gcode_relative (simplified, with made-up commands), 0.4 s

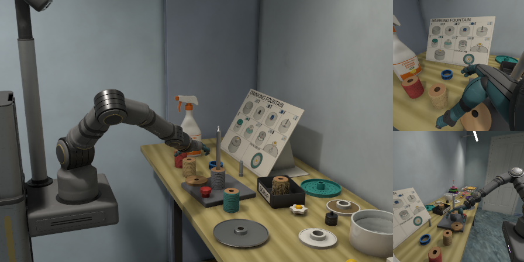R 497 117 120, 1 71 -71, 100 -2 0, 81, tips 13 -20 98, 18 99 99, 3 100 100. Base. Camera -48 -1522 722, 31 91 -28, 94 -33 0

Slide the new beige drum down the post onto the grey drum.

G91 G1 X9.0 Y16.1 Z-7.8 A0.1 B0.1 C1.3 S80.6
